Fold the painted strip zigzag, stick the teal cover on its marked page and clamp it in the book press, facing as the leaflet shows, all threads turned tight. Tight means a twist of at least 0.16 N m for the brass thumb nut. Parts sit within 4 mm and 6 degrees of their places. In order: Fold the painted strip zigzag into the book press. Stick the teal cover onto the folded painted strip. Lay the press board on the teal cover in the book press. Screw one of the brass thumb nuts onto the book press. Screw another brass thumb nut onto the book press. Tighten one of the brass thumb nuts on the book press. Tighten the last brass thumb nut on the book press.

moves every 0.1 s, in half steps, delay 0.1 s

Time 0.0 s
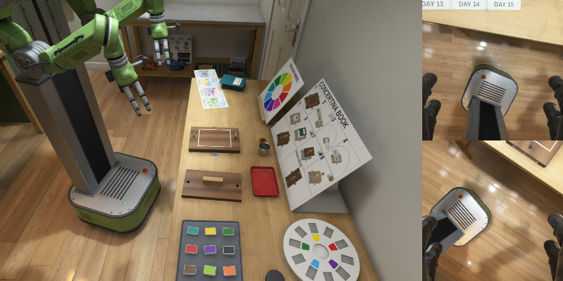C543 R433626446511598517556508418126t518426647i518574647m482574647r482426647e357594452 L448626530510599492512491401126t518574647i518426647m482426647r482574647e373596549

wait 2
Le494490501
R502500501498498499500t500502500i500499500m500499500r500501500 L502500501t500498500i500502500m500502500r500498500
R534510496480472494500t500507500i500493500m500493500r500507500 L544502506507490490500t500493500i500507500m500507500r500493500e525502495
R575524488456438487500t500512500i500488500m500488500r500512500e522506496 L601508514514476478500t500488500i500512500m500512500r500488500e563524489
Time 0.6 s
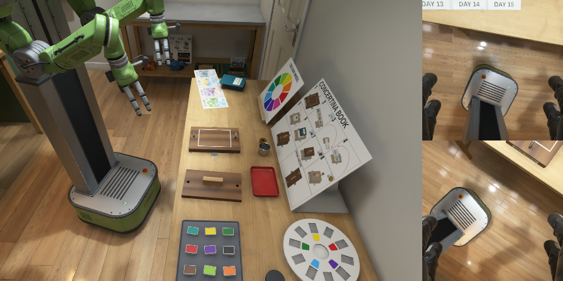C543 R434626446512598516558506419126t518428647i518573647m482573647r482427647e359595451 L449626530511599492512491401126t518573647i518427647m482427647r482573647e374595548

R608530483442420483500t500511500i500489500m500489500r500511500e524494497 L637510522517466471500t500489500i500511500m500511500r500489500e583532483
R620526482437416482500t500508499i500490499m500490499r500510499 L645512527518462469500t500491500i500511500m500511500r500489500
R627516479433416482500t500506500i500489500m500489500r500511500 L641512537521460466500t500494500i500511500m500511500r500489500
R629506476428418481500t500505500i500489500m500489500r500511500 L635514542520458463500t500496500i500511500m500511500r500489500
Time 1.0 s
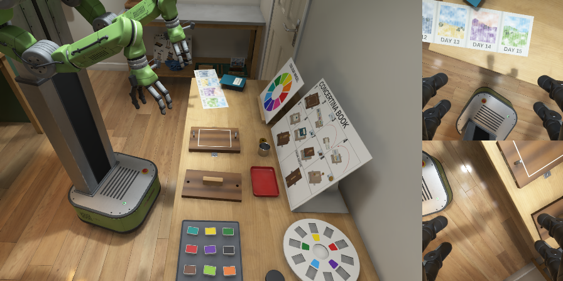C543 R456632441522596484591474467101t518441647i518558647m482558647r482442647e369594451 L477628535529595510535499406101t518559647i518442647m482442647r482558647e392601544

R628492474426420482500t500506500i500488500m500488500r500512500 L625514550521458458500t500495500i500511500m500511500r500489500
R623480474422424484500t500507500i500489500m500489500r500511500 L619512555520458456500t500493500i500511500m500511500r500489500
R618470475418428486500t500508500i500489500m500489500r500512500 L610510559518460452500t500492500i500511500m500511500r500489500
R612464476415430487500t500508500i500488500m500488500r500512500 L602508560514466450500t500491500i500512500m500512500r500488500
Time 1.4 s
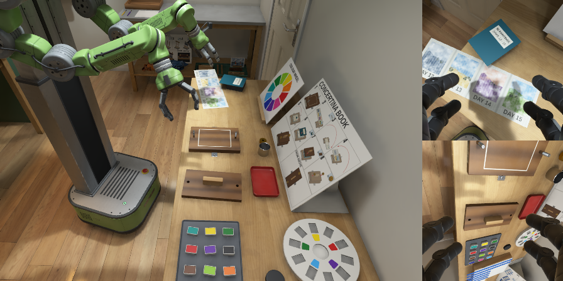C543 R483630435548576457587466536080t518449647i518544647m482544647r482456647e379598453 L504631547546582534561498421080t518551647i518455647m482455647r482545647e405607541

R604458481411432489500t500509500i500495500m500495500r500505500 L591506558512472446500t500491500i500512500m500512500r500488500
R593454483410436491500t500509500i500495500m500495500r500505500 L583502555511478445500t500491500i500512500m500512500r500488500
R581450487409440492500t500509500i500496500m500496500r500504500e509536497 L575498550506486444500t500492500i500512500m500512500r500488500e504514501
R570448489406444493500t500502499i500495499m500495499r500505499 L568496545502492443500t500489500i500506500m500506500r500494500
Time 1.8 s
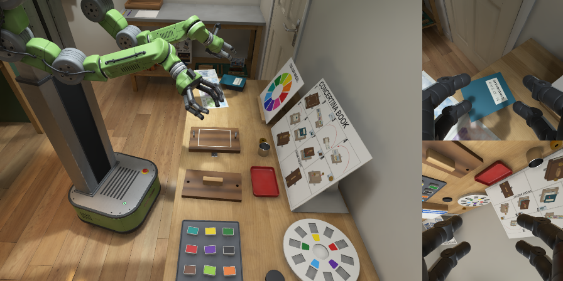C543 R506620431575542449557500582060t518460647i518536647m482536647r482464647e382603453 L523632559563559551572480433055t518540647i518469647m482469647r482531647e409611542

R557448497402448495500t500512498i500479495m500479495r500521495 L563494539496500445500t500488500i500506500m500506500r500494500
R547452502400452496500t500504500i500499500m500499500r500501500 L557490533493506445500t500487500
R534462506398456497500t500510499i500490498m500490498r500510498 L548490529488514446500t500494498i500512497m500512497r500488497
R526466508398458497500t500498501i500510502m500510502r500490502 L540488527484520448500t500498500i500501500m500501500r500499500
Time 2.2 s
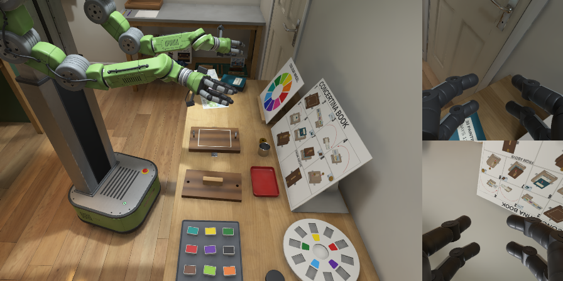C543 R518610431592508462527558577041t518469646i518525645m482525645r482475645e383607451 L537630567581533549559452435033t518526647i518477647m482477647r482523647e409615544

R518472509398460497500i500507501m500507501 L531484523478526454500t500498500
R512478511400462498500 L520484521474530459500
R506486509420470497500 L509486516478526468500r500502500
R501492506449480497500 L499492512483518482500i500499500m500499500
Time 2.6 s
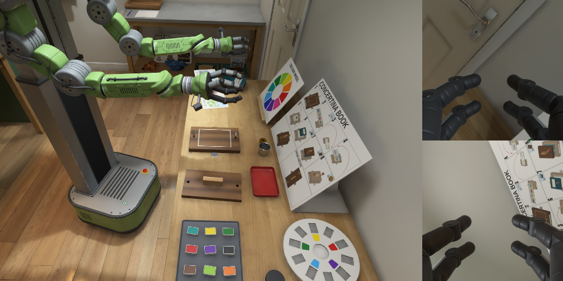C543 R523604434599489490513596526049t518467647i518532646m482532646r482468646e384611448 L544627571595512530529428437030t518523647i518478647m482478647r482522647e407617547

R499496502466486497500 L497496508489514491500
R499496502472488498500 L497496508490512493500
R499496502472490498500 L496492509491512492500
R499496504471490500500 L499492512493510493500
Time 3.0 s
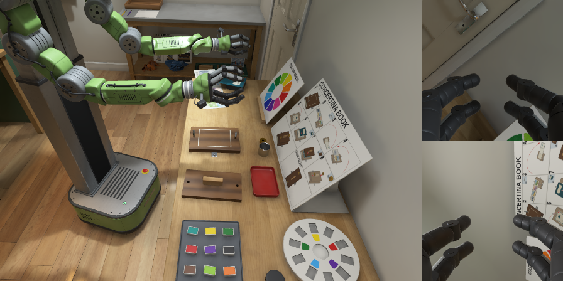C543 R523603435599487503513599502050t518467647i518532646m482533646r482467646e385613446 L544626573598507519517421441030t518523647i518477647m482477647r482523646e407611549

R499496504471490500500e506500494 L496492509492510494500e524406511
R499498504462484499500 L490488515486514493500
R500500507446478498500 L483488522480522494500
R502506508435474497500 L479492527476528496500
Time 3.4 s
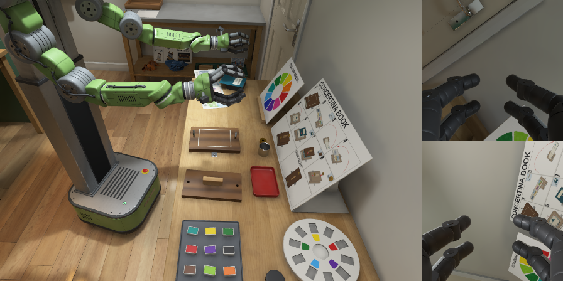C543 R524603437598488516515596478050t518467647i518533646m482533646r482467646e387613444 L543624576599503510508416447030t518523647i518477647m482477647r482523646e412593552

R502504511425466498500e518494488 L473488537472532503500e518452538
R502506511413458497500e550476464 L460488553467536509500e511468545
R503506507406452497500 L450488568468538519500e507476550
R505504503406446497500 L445488576471534526500e508480556
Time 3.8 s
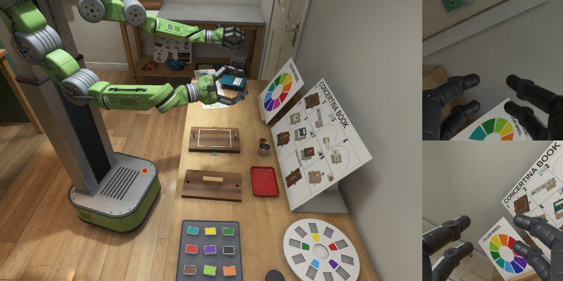C543 R524605440590503543529569434050t518467647i518533646m482533646r482467646e397609437 L537622584599505486500406465030t518523647i518477647m482477647r482523646e413585560

R506500499409444499500 L439490584476526532500
R509488494412440502500 L436488592480522537500
R511478488417438505500 L433488597484520542500
R513468484423438507500 L431488600487516544500
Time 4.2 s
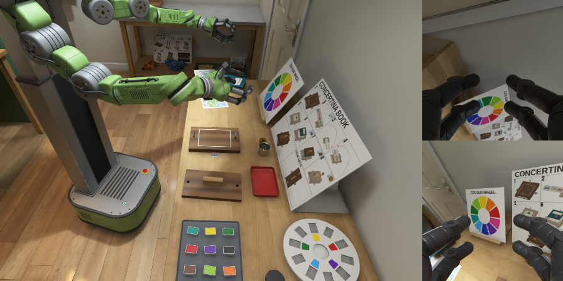C543 R525606440568537563561520423050t518467647i518533646m482533646r482467646e415594428 L524621600591523466517404480030t518523647i518477647m482477647r482523646e415581573

R508472488445456507500 L447490575492510533500
R502482494473480504500 L476494537
L493496507
hold
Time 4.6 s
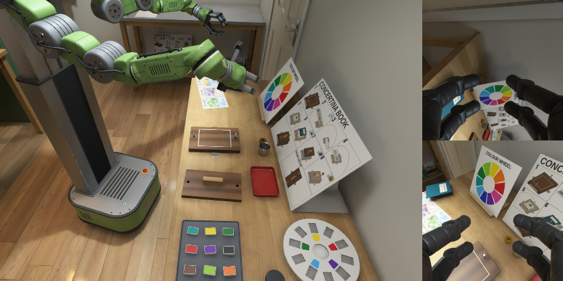C543 R527602439550559563578500438050t518467647i518533646m482533646r482467646e424582426 L516621613583538459534407484030t518523647i518477647m482477647r482523646e416578580

hold
Le501534498
hold
R496498502 L500498500
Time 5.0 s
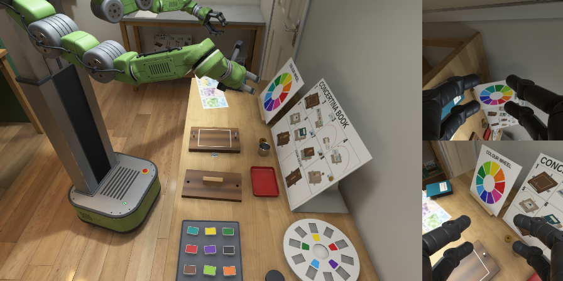C543 R527602438550559563578500438050t518467647i518533646m482533646r482467646e425582426 L515620612583538459534407483030t518523647i518477647m482477647r482523646e416578580

L498496499
hold
hold
hold
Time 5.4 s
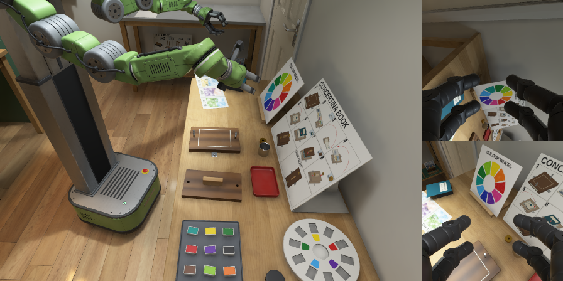C543 R527602439550559563578500438050t518467647i518533646m482533646r482467646e424582426 L516620612583538459534407483030t518523647i518477647m482477647r482523646e416578580

B499498501
B495491505
L497498498 B488479511
B480467517
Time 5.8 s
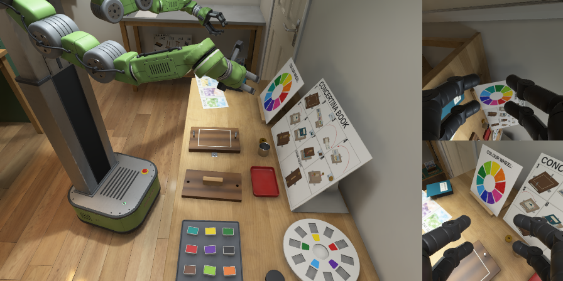C543 R526603439549560563579500438050t518467647i518533646m482533646r482467646e422582424 L514621613583538460534407484030t518523647i518477647m482477647r482523646e411578577

B475456522
B471449526
B470446527
B471449526
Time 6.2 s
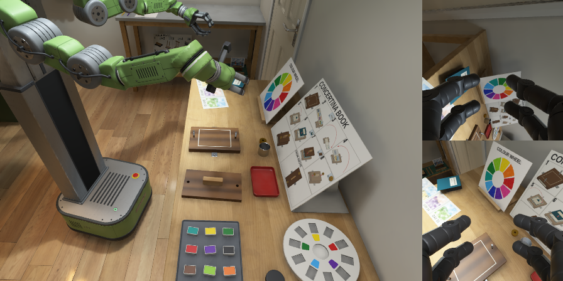C543 R513602434546559567583500444050t518467647i518533646m482533646r482467646e411582413 L489619607586538465535407486030t518523647i518477647m482477647r482523646e389578565

B475454524
B479464520
B486476513
B494489506
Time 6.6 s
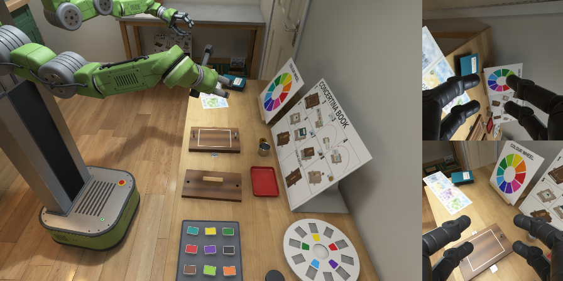C543 R503602430541559570586500449050t518467647i518533646m482533646r482467646e404582404 L468619600588538471536407488030t518523647i518477647m482477647r482523646e374578555

hold
hold
hold
hold
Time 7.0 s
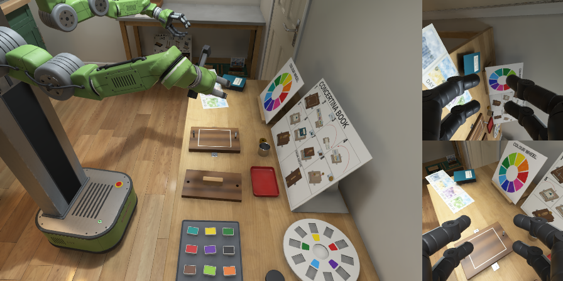C543 R503603431540559570586500450050t518467647i518533646m482533646r482467646e404582403 L467620601588538471536407488030t518523647i518477647m482477647r482523646e373578554

hold
hold
hold
hold
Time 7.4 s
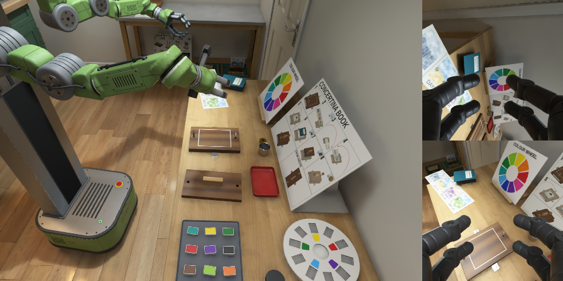C543 R502602430541559570586500450050t518467647i518533646m482533646r482467646e403582403 L466620601588538472536407488030t518523647i518477647m482477647r482523646e373578554

hold
hold
R497500498 L497500498
R495506497e503508499 L495504497e502510501
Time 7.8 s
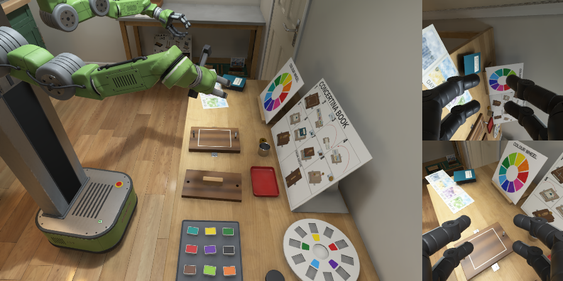C543 R503602431541559570586500450050t518467647i518533646m482533646r482467646e403582403 L467620601588538471536407488030t518523647i518477647m482477647r482523646e373578554

R495518497e503518499 L497516498e502520501
R497530498e503530499 L497528498e502532501
R498540499e503536499 L498538499e502540501
R498548499e500542500 L498548499e502546501
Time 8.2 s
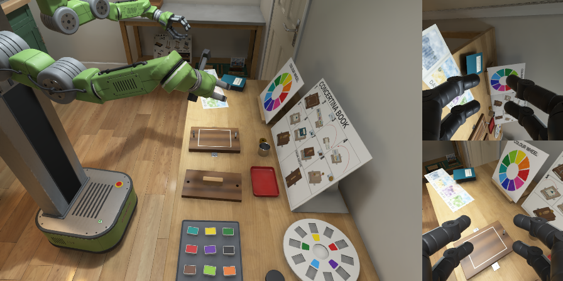C543 R503607431541559570586500450050t518467647i518533646m482533646r482467646e403588403 L466625601588538471536407488030t518523647i518477647m482477647r482523646e373584554

R498550499e500544500 L498550499e503546502
R497544498e500542500 L497546498e502544501
R497540498e502540501 L497540498e502542501
R497540498e503540499 L497540498e502542501
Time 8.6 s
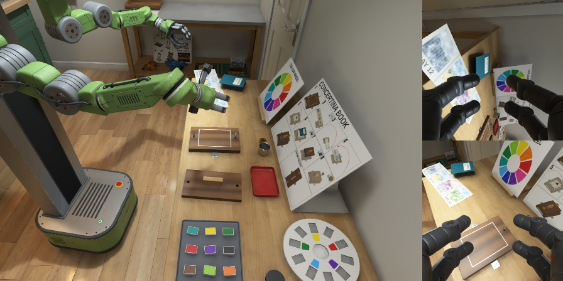C543 R503618431541559570586500450050t518467647i518533646m482533646r482467646e403597403 L467635601588538471536407488030t518523647i518477647m482477647r482523646e373593554

R497540498e503540499 L498538499e502542501
R497540498e502538501 L498540499e502542501
R497534498e502536501 L498534499e502538501
R497534498e503536499 L497534498e501538498
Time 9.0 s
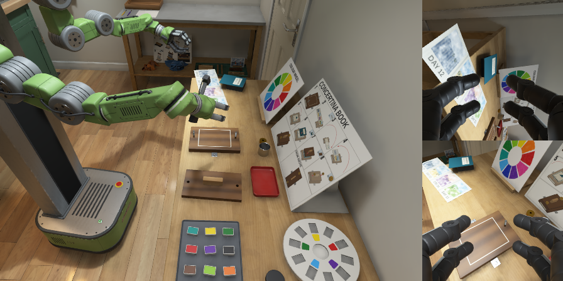C543 R503626431541559570586500450050t518467647i518533646m482533646r482467646e403606403 L467644601588538471536407488030t518523647i518477647m482477647r482523646e373602555

R498536499e503536499 L497536498e500540500
R497540498e502538501 L497538498e502540501
R496538499e502536501 L498536499e502538501
R497534498e502534501 L498532499e502536501
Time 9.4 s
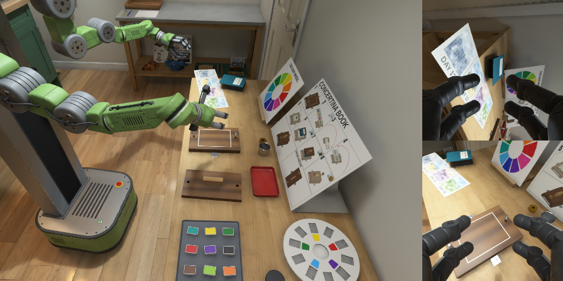C543 R503634431541559570586500450050t518467647i518533646m482533646r482467646e403614403 L466652601588538471536407488030t518523647i518477647m482477647r482523646e373610555

R498532499e503534499 L498532499e502536501
R498534499e503536499 L498534499e502538501
R498538499e502538501 L499538497e502540501
R497540498e502538501 L498538496e500540500
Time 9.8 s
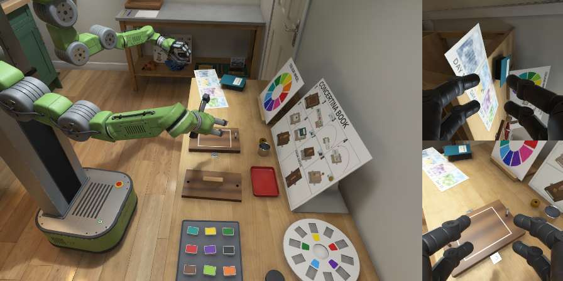C543 R503642431541559570586500450050t518467647i518533646m482533646r482467646e403622403 L467660601588538471536407488030t518523647i518477647m482477647r482523646e373618555

R497538498e500536500 L497536498e500538500
R497534498e502534501 L498532499e502536501
R498532499e503534499 L498532499e502536501
R497526501e503534499 L498526499e501536498
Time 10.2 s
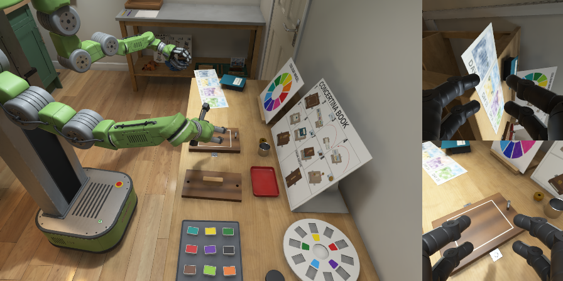C543 R503650431541559570586500450050t518467647i518533646m482533646r482467646e403629403 L467668601588538471536407488030t518523647i518477647m482477647r482523646e373625554

R497516501e503524499 L497516498e501528498
R497506498
hold
L498498499
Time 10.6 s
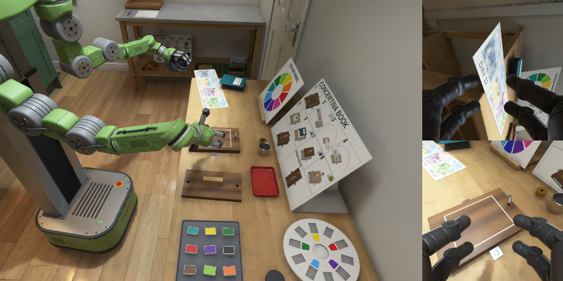C543 R503653431541559570586500450050t518467647i518533646m482533646r482467646e403633403 L467671601588538471536407488030t518523647i518477647m482477647r482523646e373629554

hold
hold
Re503498499 L503514499494500487500t500497500i500504500m500504500r500497500e503524507
Re503496499 L504528501492500473500t500496499i500506498m500506498r500495499e503548514
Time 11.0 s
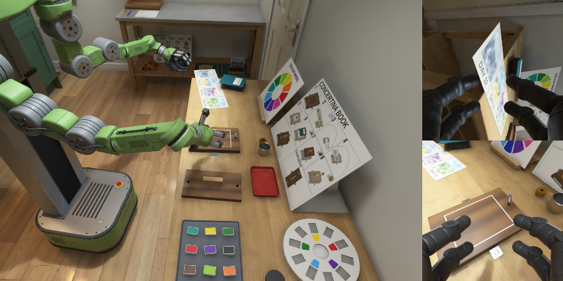C543 R503653431541559570586500450050t518467647i518533646m482533646r482467646e403633403 L467672601589535471533406489029t518522647i518478647m482478647r482522646e373630555

L504536501489500466500t500485495i500522492m500522492r500479493
L506532502489498466500t500497500i500502500m500502500r500497500
L509536501489498466500t500491497i500513495m500513495r500487495
L511534502489498469500t500505503i500491504m500491504r500508504
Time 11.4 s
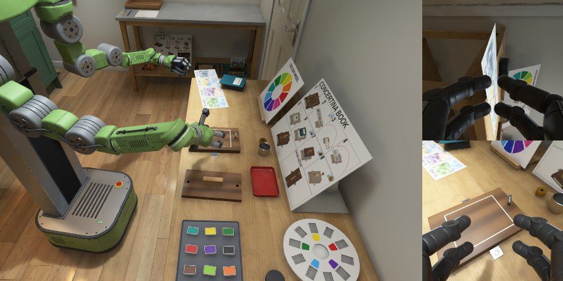C543 R503653431541559570586500450050t518467647i518533646m482533646r482467646e403632403 L469679601595510469510400497008t518513645i518489644m482489644r482511644e375640560

L516520501494498479500r500507503
L523506501
L526500501499500497500
L525498502t500501500
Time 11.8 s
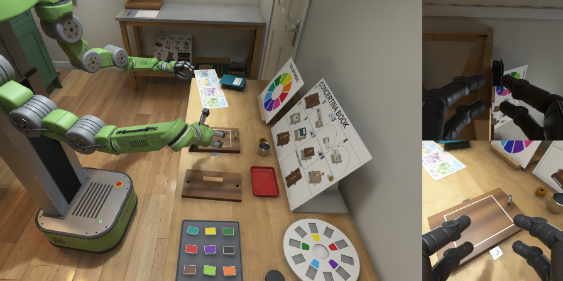C543 R503653431541559570586500450050t518467647i518533646m482533646r482467646e403632403 L473681602595500470500400500018t518517647i518483647m482483647r482517647e378642564

L523498501
L523498501
L513498502
hold
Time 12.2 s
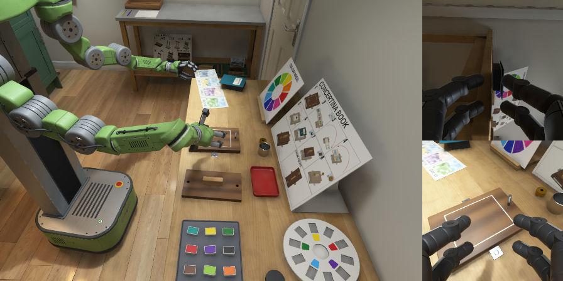C543 R503653431541559570586500450050t518467647i518533646m482533646r482467646e403632403 L479681603595500469500400500020t518518647i518482647m482482647r482518647e383641567

hold
hold
Le487542477
Le487542477
L497498498
hold
Le487542477
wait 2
Lt500495500i500505500m500505500r500494500
hold
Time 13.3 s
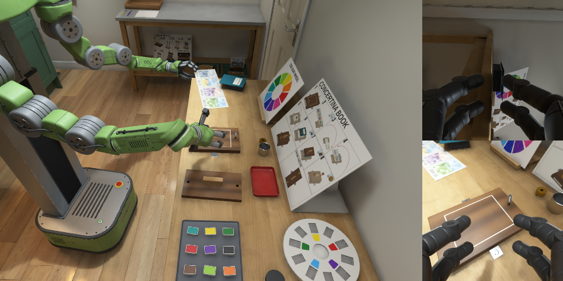C543 R503653431541559570586500450050t518467647i518533646m482533646r482467646e403632403 L478681603595500470500400500020t518518647i518482647m482482647r482518647e383641567

Lt500495500i500505500m500505500r500494500
Lt500495500i500505500m500505500r500494500
Lt500495500i500505500m500505500r500494500
Lt500495500i500505500m500505500r500494500
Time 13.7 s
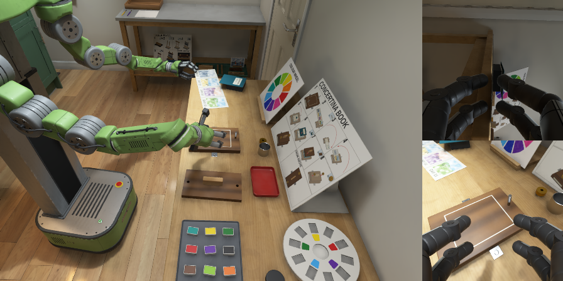C543 R503653431541559570586500450050t518467647i518533646m482533646r482467646e403632403 L478681603595500470500400500006t518511647i518488647m482488647r482510647e383641567

Lt500495500i500506500m500506500r500495500
Lt500498500i500503500m500503500r500498500
Lt500496498i500506497m500507497r500493497
Lt500491495i500513493m500513493r500485492
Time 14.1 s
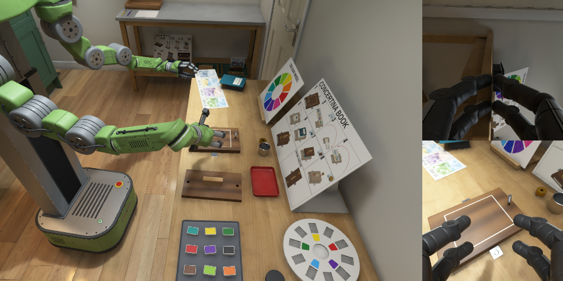C543 R503653431541559570586500450050t518467647i518533646m482533646r482467646e403632403 L478681603595500470500400500000t518507647i518492647m482492647r482507648e383641567

Lt500487493i500519489m500519489r500479488
Li500518490r500480489
Lr500481490
L495492497i500517491m500517491
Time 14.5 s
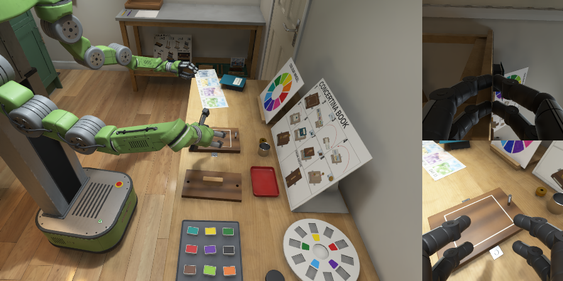C543 R503653431541559570586500450050t518467647i518533646m482533646r482467646e403632403 L478681603595500470500400500000t518505646i518494646m482494646r482505646e383641567

L492484497e492506487
L483478496e481518478
L471480493e473526472
L463480490e469528467
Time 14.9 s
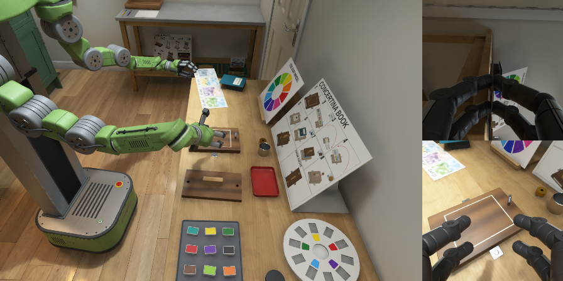C543 R503653431541559570586500450050t518467647i518533646m482533646r482467646e403632403 L476679602595500470500400500000t518505646i518494646m482494646r482505646e379644562

Re502498501 L463476490e471520468
L473464487
R498498499 L486450486498500499500
L497440483497500498500
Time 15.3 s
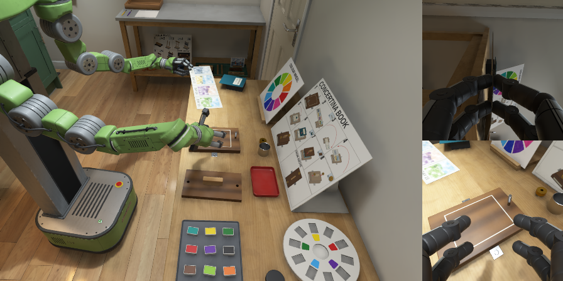C543 R503653431541559570586500450050t518467647i518533646m482533646r482467646e403632403 L470673600595500470500400500000t518505646i518494646m482494646r482505646e373646555

L503436481497502498500
L506438470497502498500
L511444455497504498500
L517458435498506499500
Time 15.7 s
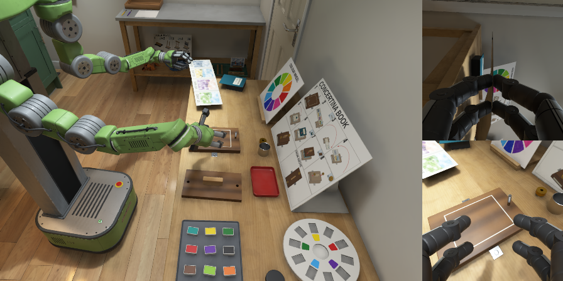C543 R503653431541559570586500450050t518467647i518533646m482533646r482467646e403632403 L471661595595499470500400502000t518505646i518494646m482494646r482505646e371645549

L526476418498508499500
L529490406499508497500
L530494405501508498500
L529494406501508498500
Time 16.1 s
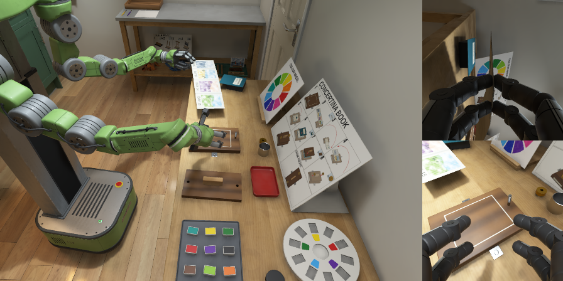C543 R503653431541559570586500450050t518467647i518533646m482533646r482467646e403632403 L477656578594499465500400503000t518505646i518494646m482494646r482505646e370647539

L529494406500510500500
L529494406500510500500
L529494406501508498500
L529496406501508498500
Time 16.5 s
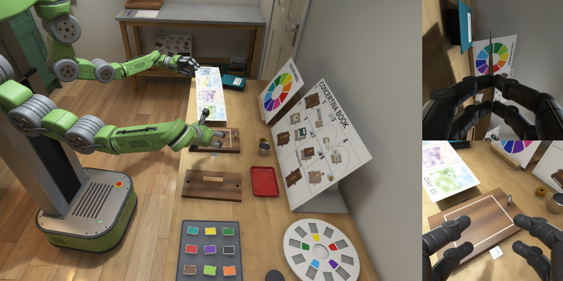C543 R503653431541559570586500450050t518467647i518533646m482533646r482467646e403632403 L484655559591499459500400502000t518505646i518494646m482494646r482505646e369648532

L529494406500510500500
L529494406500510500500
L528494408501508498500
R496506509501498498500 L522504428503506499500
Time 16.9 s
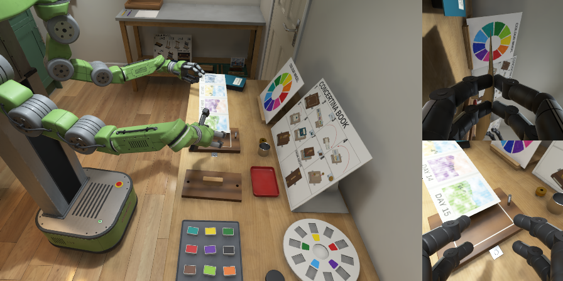C543 R503653430541559570586500450050t518467647i518533646m482533646r482467646e403632403 L490655539589499454500400502000t518505646i518494646m482494646r482505646e369648527

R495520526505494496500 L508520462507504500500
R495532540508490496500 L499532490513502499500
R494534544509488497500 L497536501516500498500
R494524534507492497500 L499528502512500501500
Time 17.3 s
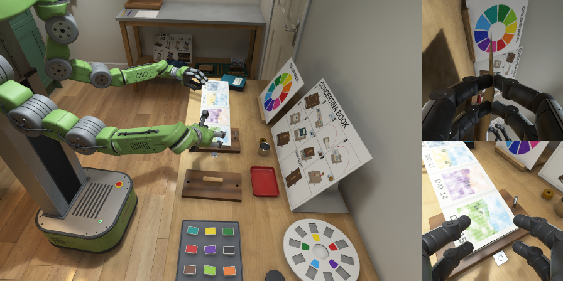C543 R502658436538556574589500454050t518467647i518533646m482533646r482467646e403634405 L492659531587502452500400495000t518505646i518494646m482494646r482505646e369650526

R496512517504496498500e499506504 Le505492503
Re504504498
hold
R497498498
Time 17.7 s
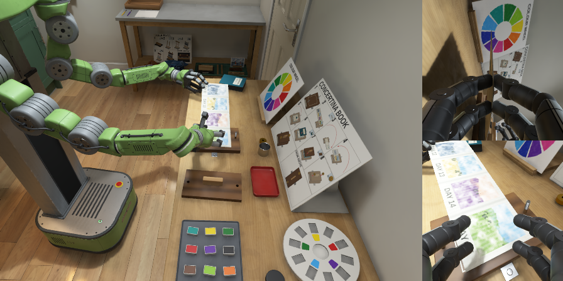C543 R502661440537553576590500457050t518467647i518533646m482533646r482467646e403636406 L493662532587504452500400492000t518505646i518494646m482494646r482505646e370649526

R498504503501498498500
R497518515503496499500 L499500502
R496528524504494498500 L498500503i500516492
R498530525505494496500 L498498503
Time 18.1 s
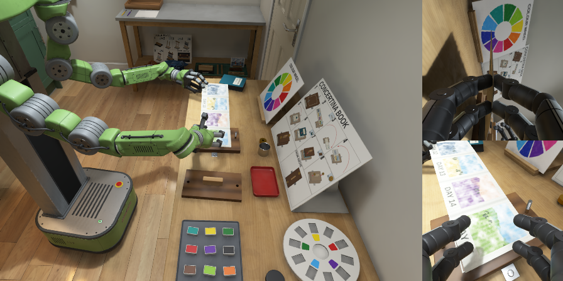C543 R502663442535552578591500459050t518467647i518533646m482533646r482467646e404636407 L493662532587504452500400492000t518505646i518494646m482494646r482505646e370649527

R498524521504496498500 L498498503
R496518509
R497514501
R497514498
